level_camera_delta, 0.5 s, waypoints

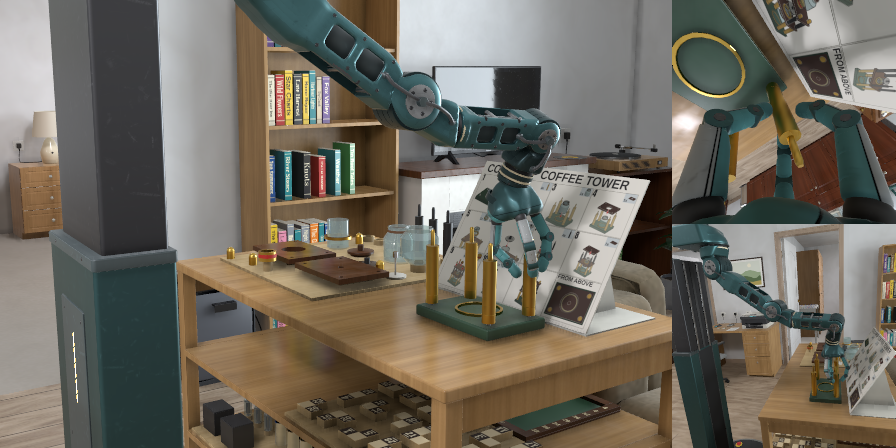R 343 339 1440, 24 96 -15, 81 -28 -51, 33, tips 0 -25 152, 21 12 152, -21 12 152. Base. Camera 1273, 0 18 98, 100 1 0

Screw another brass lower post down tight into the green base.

R501497499499363501501t500500500i500500500m499500500 B500500500
